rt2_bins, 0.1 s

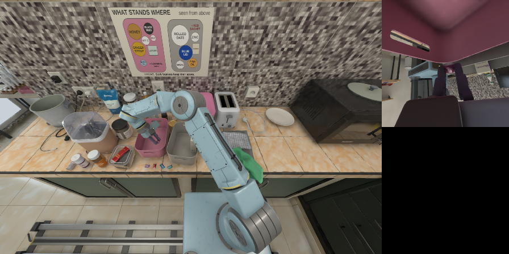R 414 374 986, -27 -50 -82, 88 -47 0, 16. Base. Head 0 49. Camera 18 184 1557, 66 0 -75, 0 -100 0

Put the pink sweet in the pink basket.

0 127 128 115 128 128 128 254 128 128 128 128 128
